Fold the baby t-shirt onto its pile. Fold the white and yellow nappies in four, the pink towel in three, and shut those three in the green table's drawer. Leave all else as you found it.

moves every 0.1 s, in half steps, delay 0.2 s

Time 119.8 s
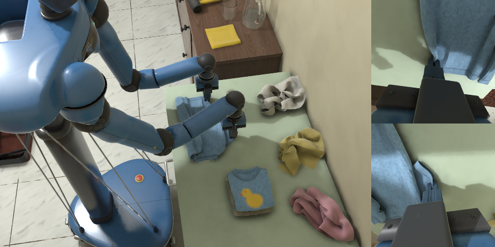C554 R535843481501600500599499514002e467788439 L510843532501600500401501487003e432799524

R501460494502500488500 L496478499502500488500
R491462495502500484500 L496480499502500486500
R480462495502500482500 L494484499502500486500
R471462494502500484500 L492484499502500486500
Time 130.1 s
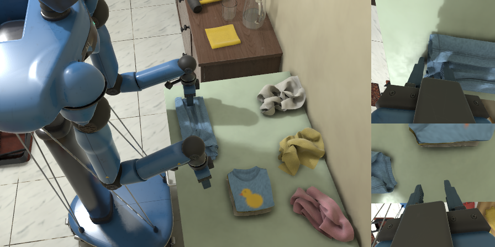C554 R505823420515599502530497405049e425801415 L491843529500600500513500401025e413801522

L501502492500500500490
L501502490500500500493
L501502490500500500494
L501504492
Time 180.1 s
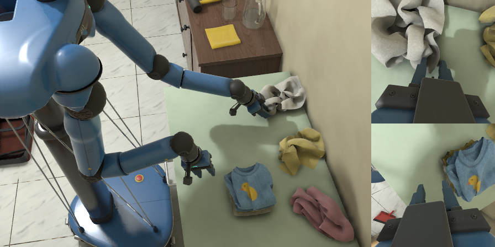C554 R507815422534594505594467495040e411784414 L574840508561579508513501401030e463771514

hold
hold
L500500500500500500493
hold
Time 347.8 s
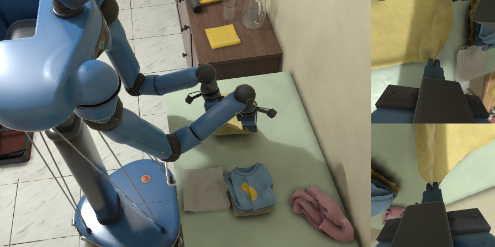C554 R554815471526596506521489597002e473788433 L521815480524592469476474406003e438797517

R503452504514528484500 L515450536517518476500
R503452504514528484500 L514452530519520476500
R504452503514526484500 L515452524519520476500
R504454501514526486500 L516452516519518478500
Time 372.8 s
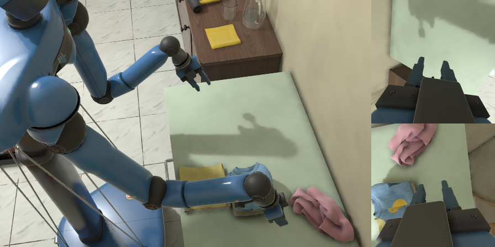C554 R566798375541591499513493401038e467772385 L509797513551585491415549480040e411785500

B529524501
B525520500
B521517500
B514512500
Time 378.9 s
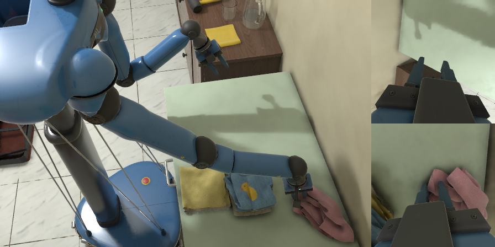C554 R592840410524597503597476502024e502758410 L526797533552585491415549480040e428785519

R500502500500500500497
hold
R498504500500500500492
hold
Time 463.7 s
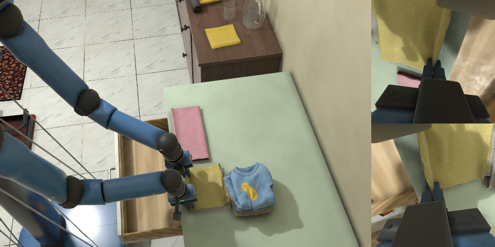C554 R490840403525597506596474509007e395777387 L487840435525597500404525490006e400765468

R469496492501500492500 L467496493501500492500
R469496492501500492500 L467498493501500492500
R473496494501500494500 L471498494501500494500
R477498495501500496500 L478498495501500496500
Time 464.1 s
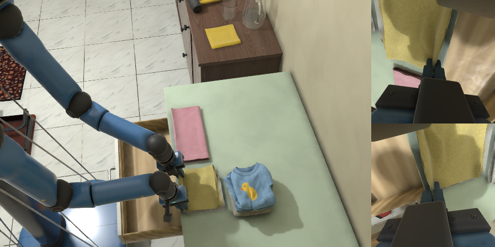C554 R484839401530595506595470509007e388779386 L481839434531595501405531490006e393770470

R486500496 L488498498
hold
hold
hold
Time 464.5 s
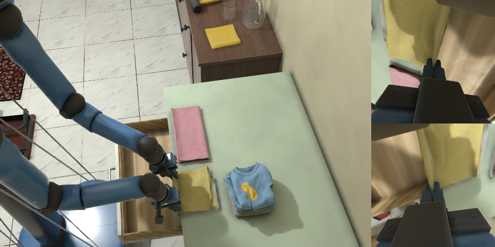C554 R479839400533594507594466509007e381780385 L476838433534594501406534490006e387772471

R500498500
hold
hold
R498498500 L498498500
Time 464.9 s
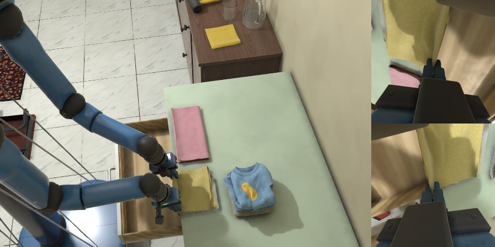C554 R480839400533594507594467509007e381780385 L476839433534594501406534490006e387772471

R496488497 L496488499
R494474497 L494474497
R490466497500500502500 L490466497502500502500
R490462497499500504500 L488462498501500504500
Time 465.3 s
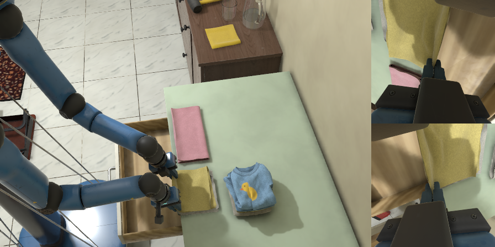C554 R479837400533594507594467509007e380780385 L476837433534594501406534490006e387773472

R490462497 L490460499499500504500
R492460499499500504500 L492462499499500504500
R490460499499500506500 L492460499499500504500
R492458497499500506500 L490458497499500506500
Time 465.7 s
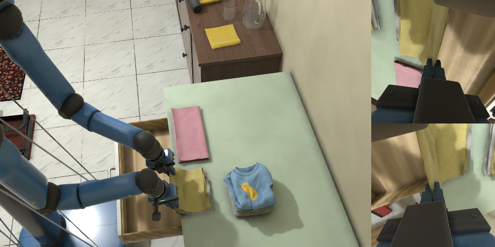C554 R477830399531595507594468509007e380780385 L474829432532595501406532490006e386773472

R490456497499500508500 L490458497499500510500
R490456497499500510500 L490456497499500510500
R490460497498500512500 L490458499499500510500
R492462497499500510500 L492462497499500510500
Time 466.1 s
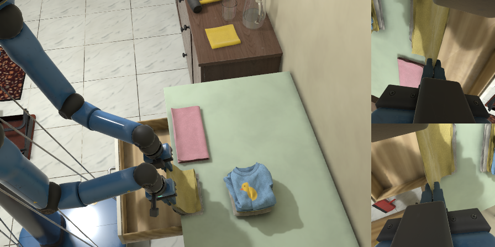C554 R475819399526596506596474509007e383780385 L471819431526597500404526490006e388772471

R492464499499500510500 L492466499501500510500
R492468499499500510500 L490468499501500510500
R492474499499500510500 L492472499499500510500
R492478499499500508500 L494478499499500508500
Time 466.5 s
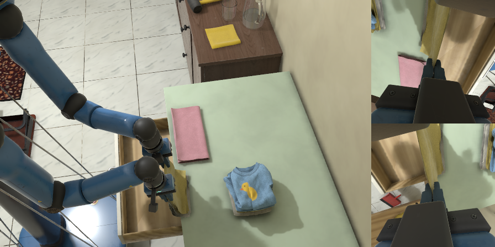C554 R473811398518598505598481509007e388779386 L469811431519598500402519490006e391770469

R496486499499500506500 L496488499
L498494500500500502500
hold
hold
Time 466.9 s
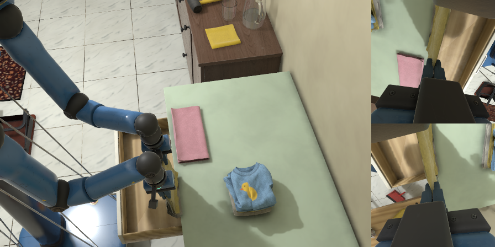C554 R472807398513599504599486509007e390778386 L468807431514599499402514490006e392770469

hold
hold
hold
hold
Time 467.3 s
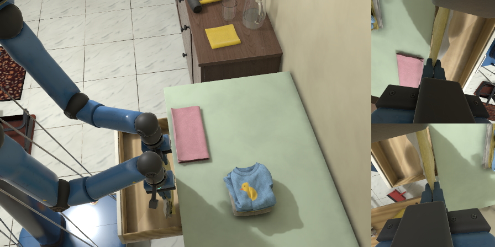C554 R472807398513599504599487509007e390778386 L468807431514599499401514490006e393770469

hold
hold
hold
hold
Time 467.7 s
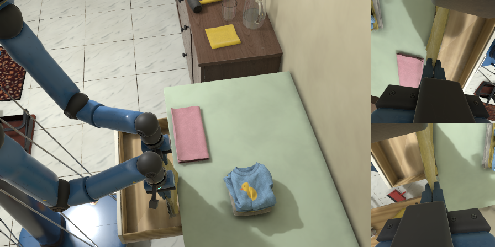C554 R472807398513599504599487509007e390778386 L468807431514599499401514490006e393769469

hold
hold
hold
hold
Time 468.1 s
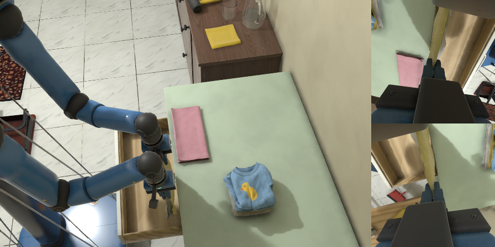C554 R472807398513599504599487509007e390778386 L468807431514599499401514490006e393769469

hold
hold
hold
hold
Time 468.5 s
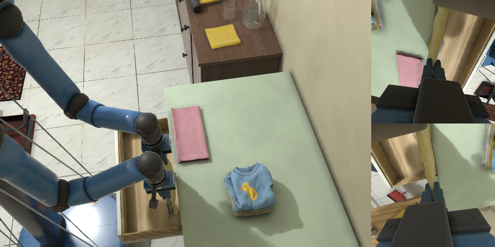C554 R472807398513599504599487509007e390778386 L468807431514599499401514490006e393770469

hold
hold
hold
R486496500500498502500 L486496500500500502500
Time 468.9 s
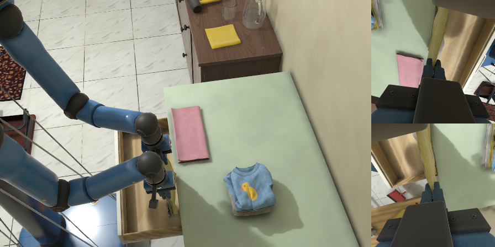C554 R472807398513599504599487509007e390778386 L468807431514599499401514490006e393770469

R474494498499498504500 L474496498499500504500
R472504498499500504500 L472504498499500504500
R478516497499500504500 L478516499499500504500
R490530499 L488530498499500504500
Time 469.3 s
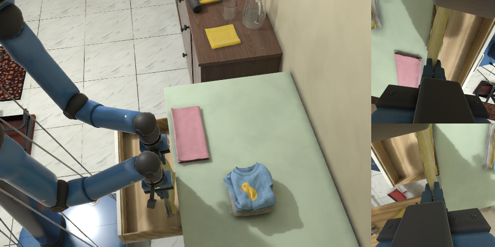C554 R469807398512599504599488510007e389778386 L466807431513599499401513490006e391770469

R500542500 L500542500
R508550501 L510550501
R516554502 L518554504
R526550504 L526550504
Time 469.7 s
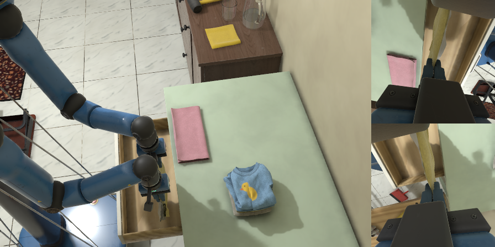C554 R466813398510599504599490510007e385779385 L463813430510599499401510490006e389771470

R532544504 L532544504
R534534503 L534534505
R530526502 L530526504
R520522503 L520522503
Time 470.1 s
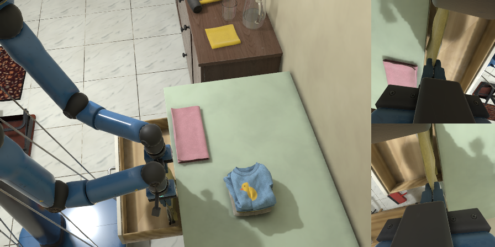C554 R473825398510599504599490510007e389778386 L469825431510599499401510490006e393769469

R506520501 L504520503
R480522497 L482522497
R458528494 L460528494
R447534492 L446534494
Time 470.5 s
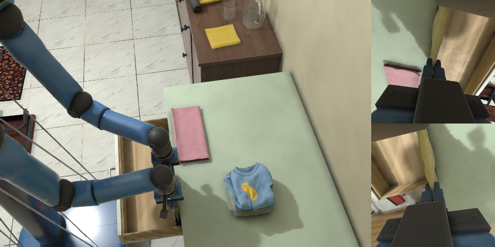C554 R476830399510599504599490510007e391778386 L473830432510599499401510490006e395768469

R445536492 L444536494
R450534493 L452536495
R464528495 L464530495
R482516497 L480516497
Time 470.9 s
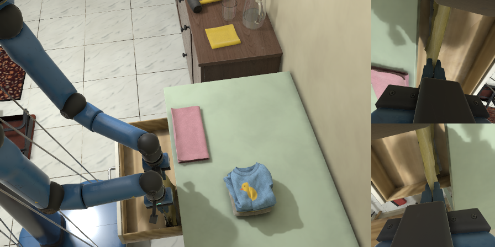C554 R466837397510599504599490510007e381780385 L462837430511599499401510490006e387772471

R494506499 L494504499
hold
hold
hold
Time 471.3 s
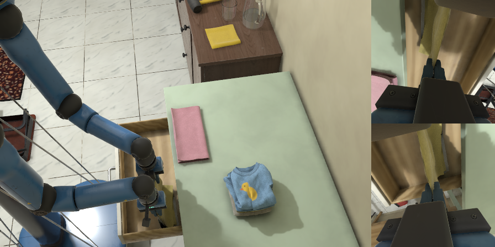C554 R461841397510599504599489510007e376780384 L458841430511599499401510490006e384774472

hold
hold
hold
R486512498 L486514500
R472526496500500502500 L472526498500500502500
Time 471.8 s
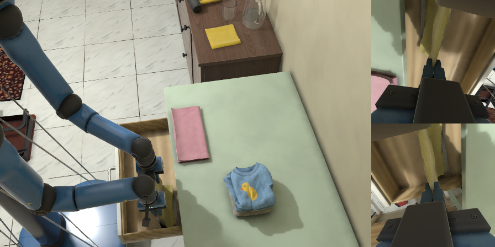C554 R461841397510599504599490510007e376780384 L458841430510599499401510490006e384774472

R464532495 L464532497
R464532495500500502500 L464532495500500502500
R466532495499500504500 L466534495499500504500
R470530496499500504500 L468532496499500504500
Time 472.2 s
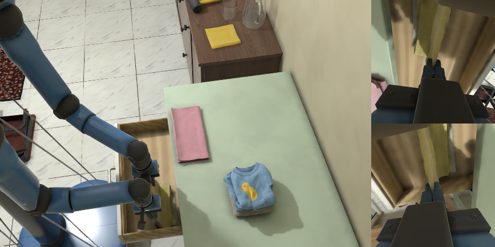C554 R455847396509600504599491510007e372781384 L452847429509600498401509490006e381775473

R470532496499500504500 L470530496499500504500
R470530496499500504500 L470530498499500504500
R470528496499500506500 L470528498499500506500
R468530496499500506500 L468530496499500506500
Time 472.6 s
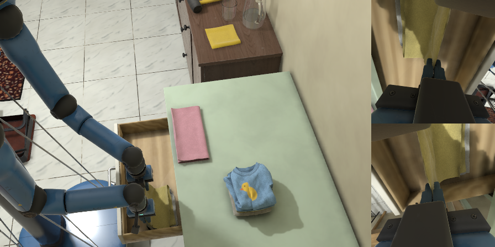C554 R448855395506600504599494510007e367781383 L444855428506600498401506490006e377776474

R468532496499500506500 L468532496499500506500
R466534495499500506500 L468534496499500506500
R470532496499500506500 L470532498499500506500
R474530496499500508500 L474528498499500508500
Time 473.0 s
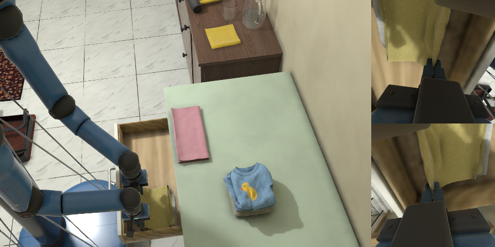C554 R441862394501600503599499510007e364780382 L437862427502600498401501490006e376776474

R482522497499500508500 L480522499
R488518498499500506500 L488518498499500506500
R492514499499500504500 L490514499
R494510499499500504500 L494510499499500504500
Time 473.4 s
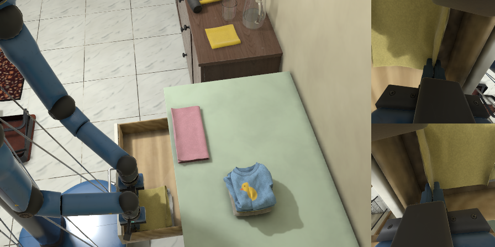C554 R437867394496600502599503510007e364780383 L433867427498600497401497490006e376776473

hold
hold
L498500502
hold
hold
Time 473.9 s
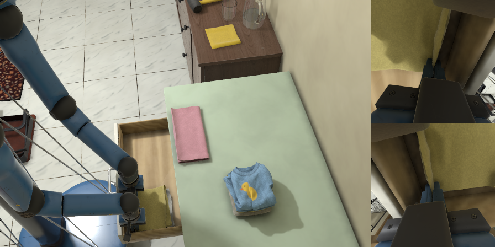C554 R435869394494600502599506510007e365780383 L432869426495600497401495490006e378776472

hold
R498500500500500500506 L498500500500500500506
R496500499500500500514 L496500499500500500515
R496498499 L494498499
R496498499
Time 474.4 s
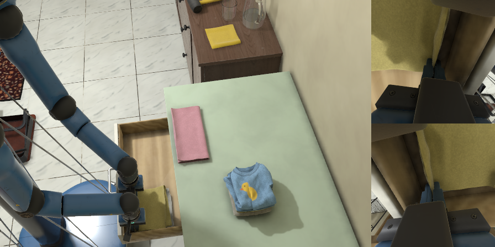C554 R435869394494600502599506510009e365780383 L431869426495600497401495490006e377776473

hold
hold
R500492500 L502492500
R502486500500500498500 L502484500
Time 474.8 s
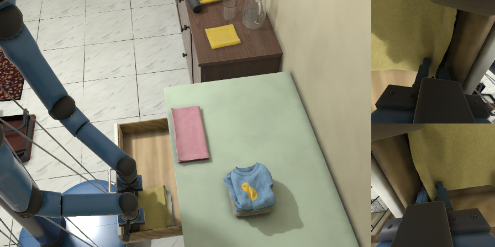C554 R435869394494600502599506510021e364780383 L431869426495600497401495490021e376776473

R504478501 L504478501500500498500
R508474501500500498500 L508474501501500496500
R514472502501500496500 L514472502501500496500
R520472503501500496500 L522472503501500496500
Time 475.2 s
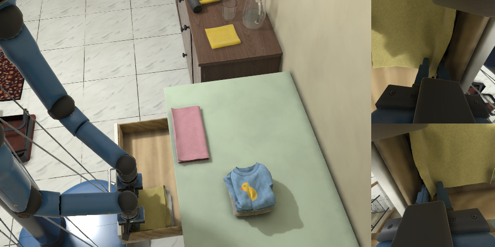C554 R436865394495600502599504510021e363780382 L432865426496600497401496490021e375777474

R528474504501500496500 L526474504501500496500
R528478504501500496500 L526478502501500496500
R516486502 L516488502
hold
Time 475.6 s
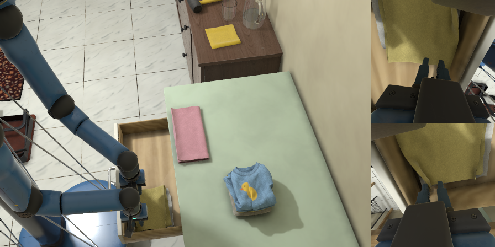C554 R440859394498600503599501510021e364780383 L436859427500600497401499490021e375777474

hold
hold
R507478511500500498503 L504478515500500498500
R513456524501500496505 L510456530500500498504
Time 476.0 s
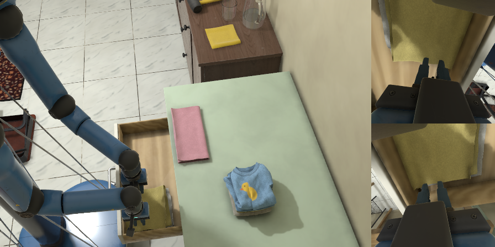C554 R442858394499600503599501510021e365780383 L438858427500600497401500490021e376777474

R516444531 L513446538500500498500
R516442532500498498507 L515444540501498496507
R517446535501498496500 L516448545
R519452537501500496504 L517452549500500498503
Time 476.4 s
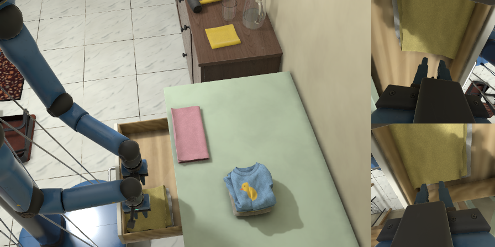C554 R444848399501600503599499510028e365780382 L440849434502600497401502490029e373778478

R523460540500500498500 L519460553500500498500
R526466544500500498503 L522468558503498496504
R530470549500498498500 L525472564
R531472553500498498504 L528472571502500498504
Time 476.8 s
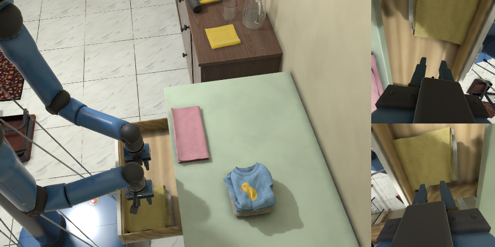C554 R449838408504600503599496511035e369781383 L444839445504600497401504489036e370779482

R532474557499500496500 L530472575503498496500
R534476559499500496503 L532476577
R536478562500498498500 L533480579502500498500
R538482562500498498500 L537482582503500496504
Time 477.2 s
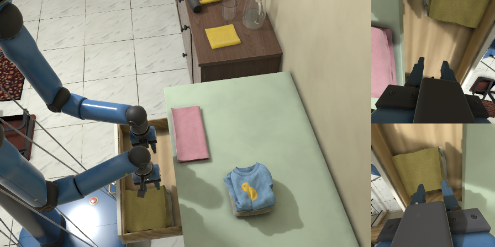C554 R457832422507600502599493512042e380780388 L451832463507600499401506488039e371779485

R538488562 L537486582
R538492562500500498500 L537492582502498498500
R541498566 L539498584
R545504569500500498500 L540504586502500498500
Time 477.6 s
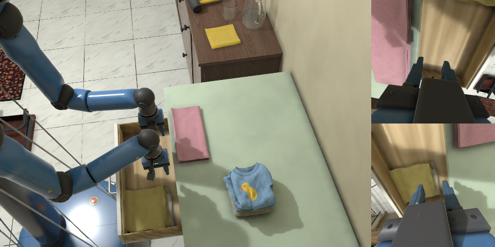C554 R465829435508600502599492512042e391777395 L460829481508600500401508487043e375778488

R547508569 L546506589
R547508569500500498500 L546508589502500498500
R544508563 L541508581
R535508553500500498500 L533508565502500498500
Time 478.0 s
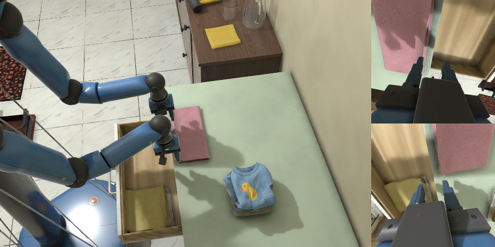C554 R474831449509600501599491512042e400773403 L468830498509600500401509487043e382776491

R520504529 L519504537
R505498509
hold
hold
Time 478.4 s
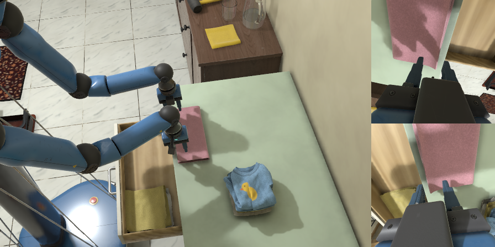C554 R481832458509600501599491512042e410766412 L474832510509600501401510487043e389773496

hold
hold
R502502500
L502500500
